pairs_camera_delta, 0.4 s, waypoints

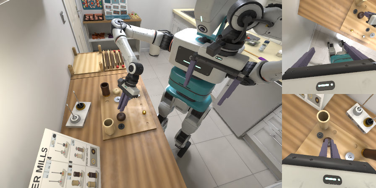R -120 86 770, -36 83 43, -65 -55 52, 12. L 236 -9 496, -4 70 71, -73 -51 46, 128. Base. Camera 719, 4 -70 -71

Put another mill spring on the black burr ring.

R: position x=-129 y=-64 z=-15 rotation rx=-0.1 ry=+8.8 rz=+9.2 grip=-12 | L: position x=+0 y=+0 z=+0 | base forward=+0 left=+0 turn_left=+0.0
